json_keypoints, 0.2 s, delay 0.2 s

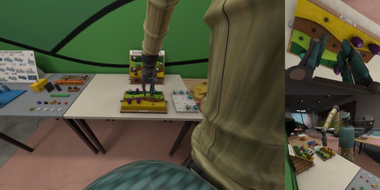R 542 -302 140, 0 0 -100, 32 95 0, 34. Base. Head -28 41. Camera 124 -40 535, 67 -35 -65, -47 -88 0
{"arm": {"points": [542.3, -302.9, 260.4, 533.7, -328.1, 140.3, 551.1, -276.8, 140.4]}, "base": [0.0, 0.0, 0.000], "head": [-0.488, 0.714]}

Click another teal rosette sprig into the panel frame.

{"arm": {"points": [530.8, -420.1, 259.9, 535.5, -446.8, 139.9, 526.8, -393.3, 139.9]}, "base": [0.0, 0.1, 0.000], "head": [-0.487, 0.714]}
